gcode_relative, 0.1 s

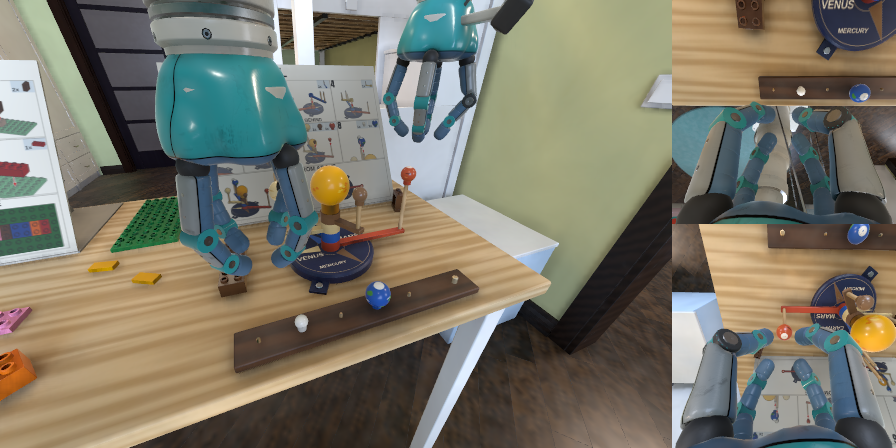R 511 -114 184, 1 0 -100, 41 91 1, 32, tips 0 -23 123, 23 0 123, 0 23 123, -23 0 123. L 328 62 126, -1 0 -100, 90 -43 -1, 26, tips 0 20 123, 20 0 123, 0 -19 123, -20 0 123. Base. Head 0 31. Camera 168 0 242, 86 0 -51, 0 -100 0

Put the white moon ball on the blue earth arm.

T1 G91 G1 X-17.2 Y-7.4 Z11.7 A0.0 B0.0 C0.0 S32.2
T2 G91 G1 X0.8 Y-5.8 Z-7.9 A0.1 B-0.1 C0.0 S25.4
